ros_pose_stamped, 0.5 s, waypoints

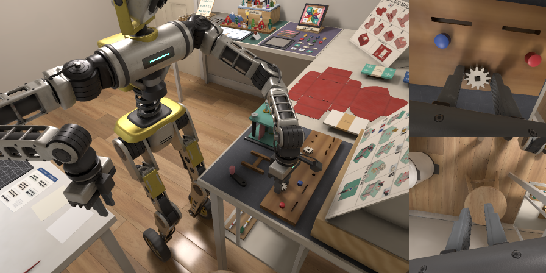R 301 -358 194, 0 0 -100, -50 87 0, 20. L 522 99 29, 0 0 -100, 1 -100 0, 38. Base. Camera 763 -420 715, -57 50 -65, 71 70 -8
right_pose: {position: {x: 0.3007, y: -0.3580, z: 0.1943}, orientation: {x: -0.257, y: 0.966, z: 0.001, w: 0.001}}
right_gripper: {position: 0.0199}
left_pose: {position: {x: 0.5219, y: 0.0993, z: 0.0287}, orientation: {x: 1.000, y: 0.005, z: -0.002, w: 0.000}}
left_gripper: {position: 0.0383}
base: {forward: 0.0000, left: 0.0000, turn_left: 0.000}

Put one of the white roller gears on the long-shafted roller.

right_pose: {position: {x: 0.3009, y: -0.3579, z: 0.1942}, orientation: {x: -0.257, y: 0.966, z: 0.001, w: 0.001}}
left_pose: {position: {x: 0.5203, y: 0.1013, z: 0.0493}, orientation: {x: 1.000, y: 0.005, z: -0.002, w: 0.000}}
left_gripper: {position: 0.0003}
base: {forward: 0.0000, left: -0.0001, turn_left: 0.000}
